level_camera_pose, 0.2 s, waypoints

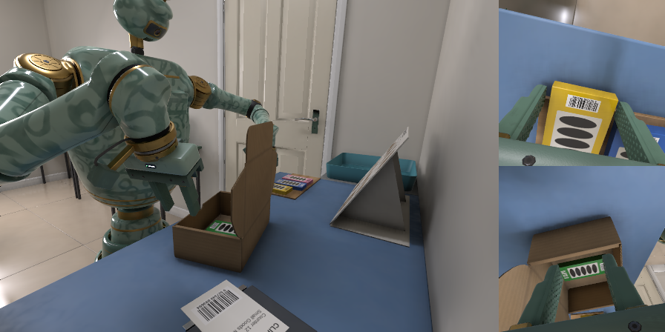R -119 175 404, 14 91 39, -95 0 33, 44. L 71 306 937, 0 100 0, 55 0 83, 74. Base. Camera 328, 0 24 97, 100 -2 0
R470544351514591539405500533044 L518576484500600500555500583074 B500500500

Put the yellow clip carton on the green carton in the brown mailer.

R470544351514591539406500533044
